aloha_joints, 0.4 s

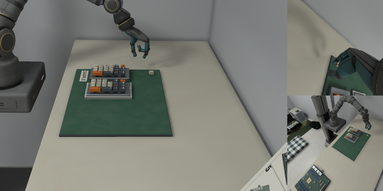R joints -63 38 -63 98 28 33 13, 561 87 61, -3 2 -100, 95 -31 -3, 13, tips 13 21 104, 13 57 106, 5 37 63. Torso joints 425. Base. Camera 507 -1230 607, 5 88 -48, 100 -4 3
[-1.094, 0.655, -1.104, 1.706, 0.494, 0.576, 0.229, 0.16, 0.013, 0.021, 0.104, 0.013, 0.057, 0.106, 0.005, 0.037, 0.063, 0.425, 0.000, 0.000, 0.000]

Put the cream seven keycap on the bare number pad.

[-0.867, 1.189, -1.320, 1.097, 0.521, 1.261, 1.210, 0.17, 0.013, 0.021, 0.105, 0.013, 0.057, 0.105, 0.005, 0.037, 0.062, 0.425, 0.000, 0.000, 0.000]
